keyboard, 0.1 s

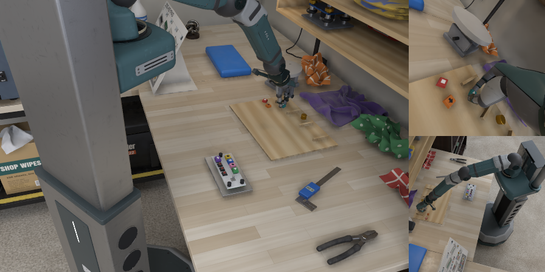R 324 737 1229, 0 100 -1, 75 0 67, 3, tips 15 34 124, 16 60 125, 6 44 72. Base. Camera 761, 1 59 81, 100 -2 0

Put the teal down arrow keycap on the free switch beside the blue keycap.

> a2 r10 s2 x3 thumb 0 1 0 middle 0 0 -2
